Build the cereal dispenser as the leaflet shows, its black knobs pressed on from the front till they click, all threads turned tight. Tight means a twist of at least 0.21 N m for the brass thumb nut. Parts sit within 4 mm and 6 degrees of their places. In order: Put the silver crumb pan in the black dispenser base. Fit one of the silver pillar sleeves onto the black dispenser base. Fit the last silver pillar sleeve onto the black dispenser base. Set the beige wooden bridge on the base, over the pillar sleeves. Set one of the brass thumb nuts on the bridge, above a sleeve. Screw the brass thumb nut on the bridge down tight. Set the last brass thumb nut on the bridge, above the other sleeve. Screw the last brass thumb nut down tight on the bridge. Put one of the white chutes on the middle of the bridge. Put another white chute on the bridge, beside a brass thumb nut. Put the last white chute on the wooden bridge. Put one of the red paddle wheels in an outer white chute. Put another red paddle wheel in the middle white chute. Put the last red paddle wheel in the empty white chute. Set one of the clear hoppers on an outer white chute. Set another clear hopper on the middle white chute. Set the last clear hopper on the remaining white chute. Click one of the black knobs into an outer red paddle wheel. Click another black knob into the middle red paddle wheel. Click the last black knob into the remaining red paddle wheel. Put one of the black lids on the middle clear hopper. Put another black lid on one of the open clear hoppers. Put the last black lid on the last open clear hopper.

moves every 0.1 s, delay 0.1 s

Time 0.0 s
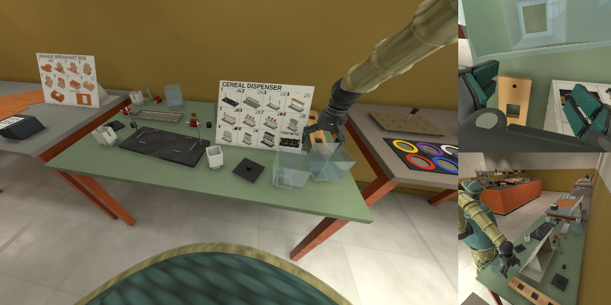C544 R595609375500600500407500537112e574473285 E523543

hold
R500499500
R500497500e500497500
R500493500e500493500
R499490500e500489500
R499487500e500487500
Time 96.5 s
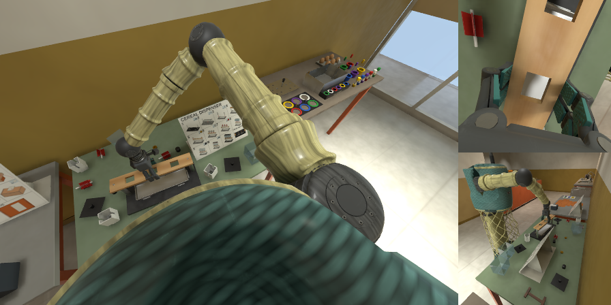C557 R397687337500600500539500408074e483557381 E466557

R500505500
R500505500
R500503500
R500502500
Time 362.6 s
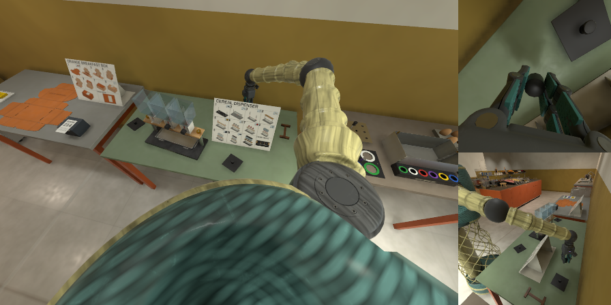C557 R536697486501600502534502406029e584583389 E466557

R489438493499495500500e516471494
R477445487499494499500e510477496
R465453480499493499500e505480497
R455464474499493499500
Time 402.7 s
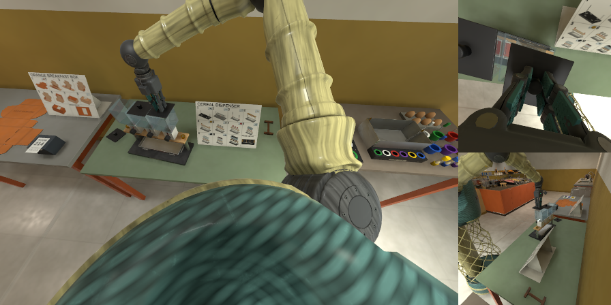C557 R414628397499600501597501476019e526524385 E466557

R498509501
hold
R501500500
hold
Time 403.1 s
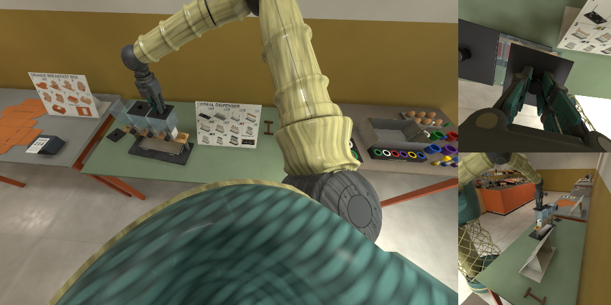C557 R412631398499600502597502476019e523526385 E466557

hold
R498500501
R497500503
R496500504
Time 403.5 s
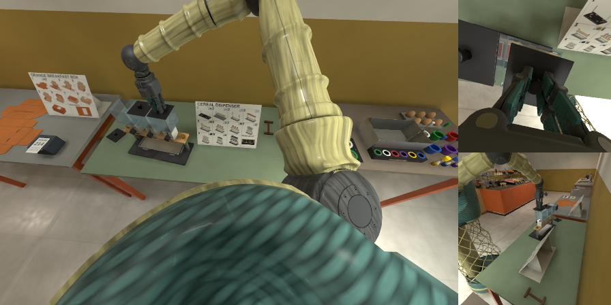C557 R412631399499600502597502476019e523526386 E466557

R496501504
R496501504
R496501504
R496500504
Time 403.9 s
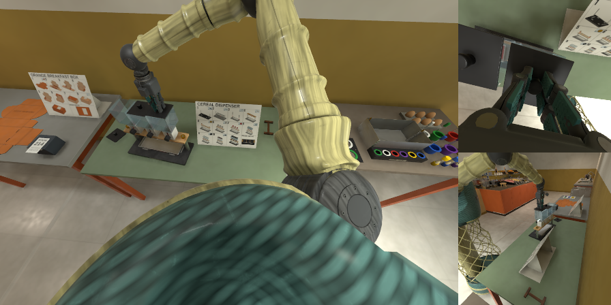C557 R410631401499600502597502476019e521526386 E466557

R497501503
R498503501
R499504500e500506502
R500504500
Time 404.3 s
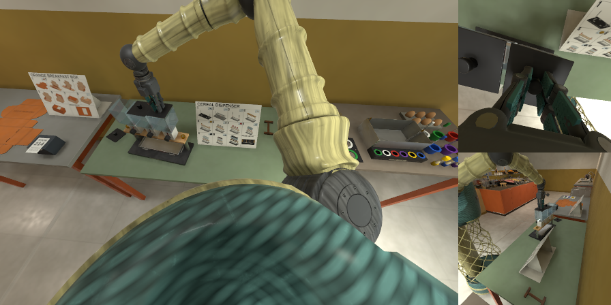C557 R409632402499600502597502476019e520527386 E466557

R500503500
R500502499
R500503499
R500504499
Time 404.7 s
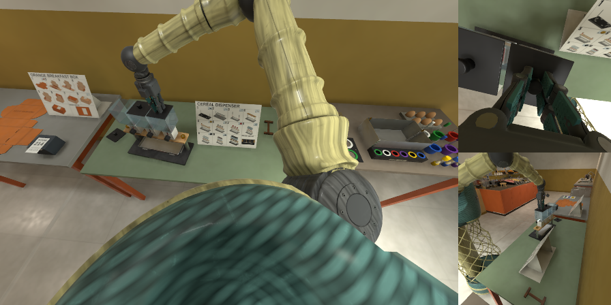C557 R410634402499600502597502476019e520529386 E466557

R500503500
hold
R500500500
hold
hold
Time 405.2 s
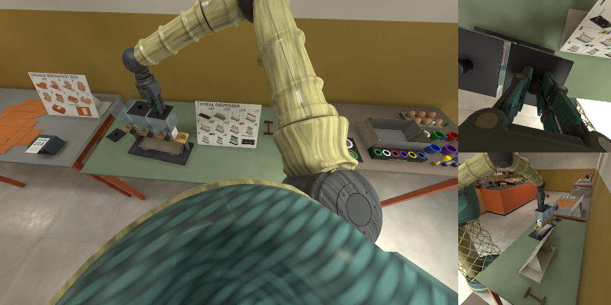C557 R409635402498600502597502476019e520529386 E466557

R500500499500500500520
hold
hold
hold
hold
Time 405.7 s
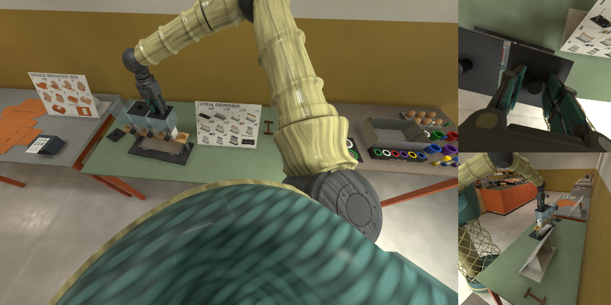C557 R410635402498600501597502476040e520529386 E466557

hold
R499487500
R499474500
R500466499
R500468499e507488496
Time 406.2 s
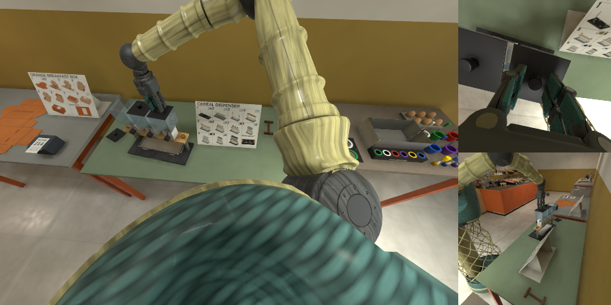C557 R409629402498600502597502476040e521526385 E466557

R500479500
R500494500
hold
hold
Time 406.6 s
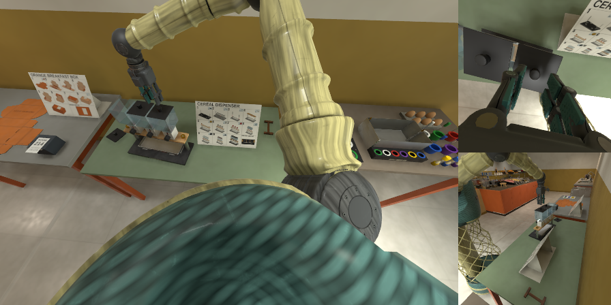C557 R409620402498600502597502476040e522523384 E466557

hold
B500500506
B500500518
B500500531
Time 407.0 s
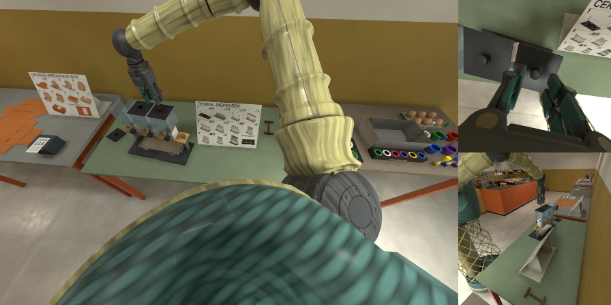C557 R409620402498600501597502476040e522523384 E466557

R497500498500499499500 B500500542
R497500498 B500500552
B500500561
R499500499 B500500568
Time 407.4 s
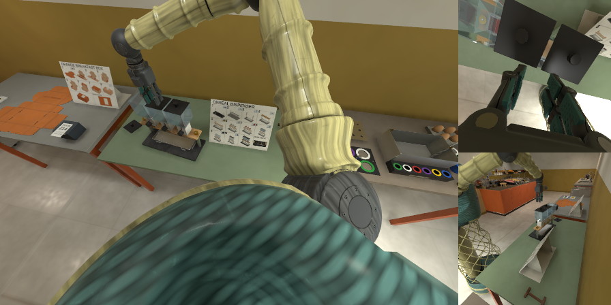C557 R409620402499600501597501477040e522523384 E466557

R498500499 B500500573
B500500575
B500500575
B500500573
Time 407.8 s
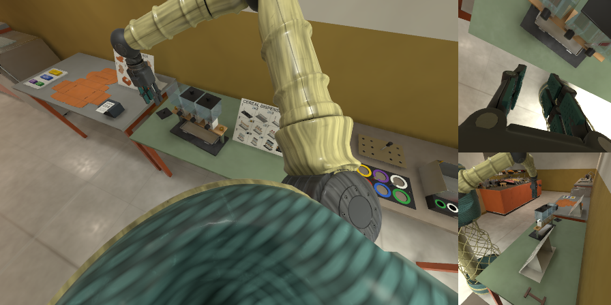C557 R409620401499600501597501477040e521523384 E466557

B500500569
B500500563
B500500556
B500500545
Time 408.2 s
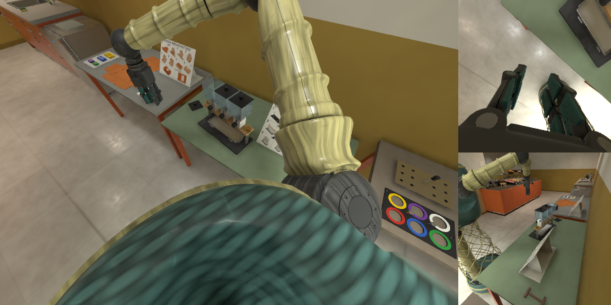C557 R409620401499600501597501477040e521523384 E466557

R502499500 B500500534
B500500522
B500500510
R502500501 B503500502
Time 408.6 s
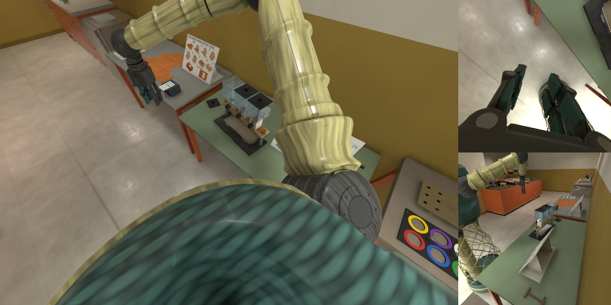C557 R409620402499600501597501477040e522523384 E466557

B509500499
B515500499
R498501501 B521500499
B528500500
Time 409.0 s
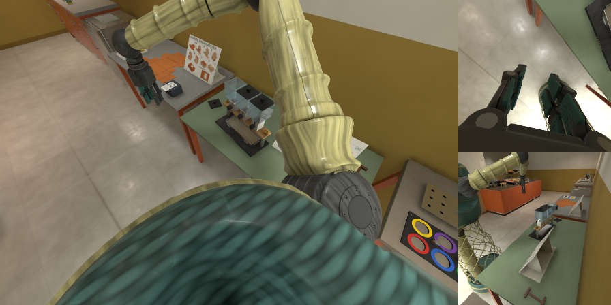C557 R409620402499600502597502477040e522523385 E466557

B534500500
B539500499
B544500499
B548500500
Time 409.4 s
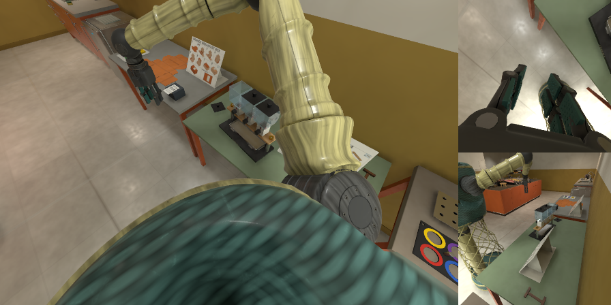C557 R409620402499600502597501477040e522523385 E466557

B552500500
B556500500
B558500500
B560500500
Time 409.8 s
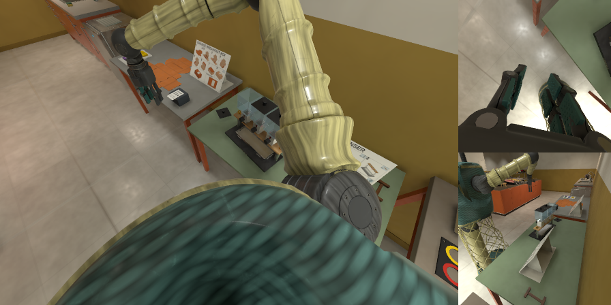C557 R409620402499600501597501477040e522523384 E466557

B561500500
B562500500
B562500500
B560500500
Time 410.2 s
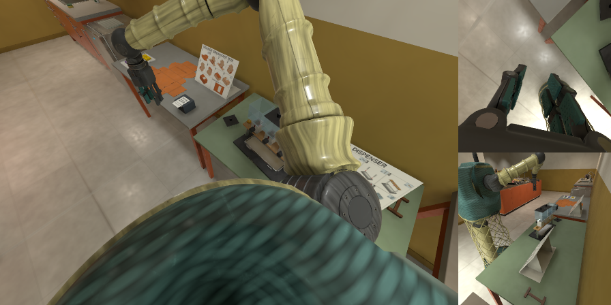C557 R409620402499600501597501477040e522523384 E466557

B559500501
B557500501
B553500500
B550500500
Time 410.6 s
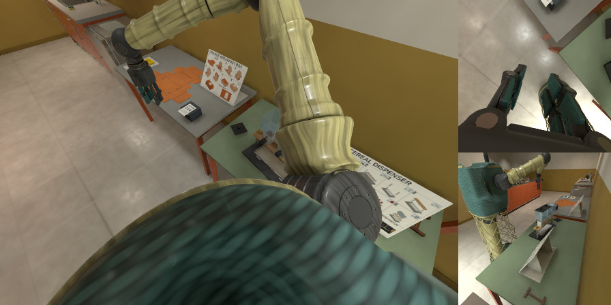C557 R409620402499600501597501477040e522523384 E466557

B546500500
B541500500
B536500500
B530500500
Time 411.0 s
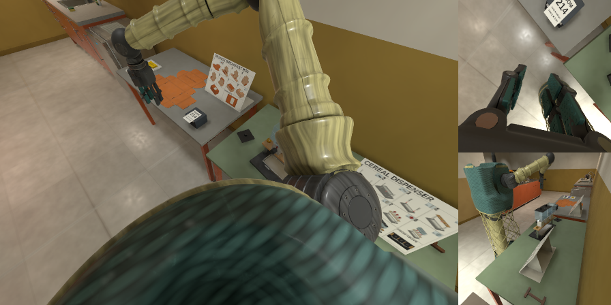C557 R410620402499600501597501477040e522523384 E466557

B524500500
B518500500
B511500500
B505500500
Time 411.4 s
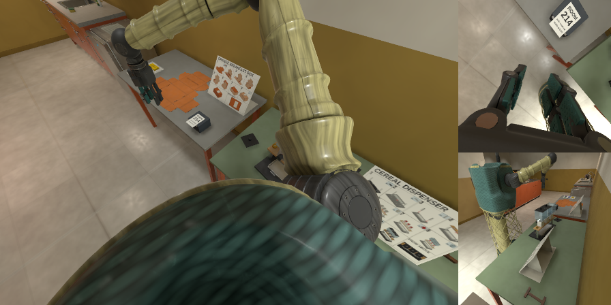C557 R410620402499600501597501477040e522523384 E466557

B501500494
B500500481
R502499500 B500500467
B500500454
